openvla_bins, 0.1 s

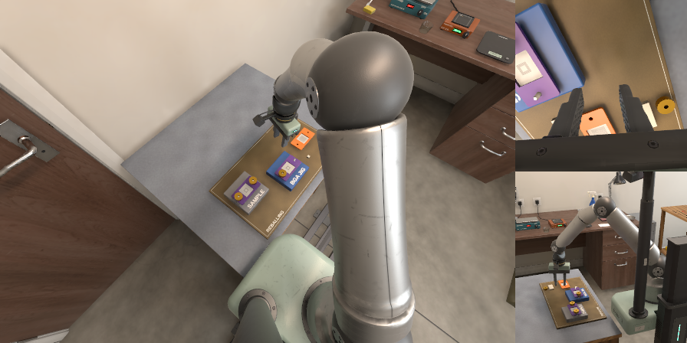R 80 -114 767, 0 45 89, -53 -76 38, 38. Base. Camera 722, 0 -44 -90

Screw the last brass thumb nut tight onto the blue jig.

128 120 133 128 112 95 88 128 128 128
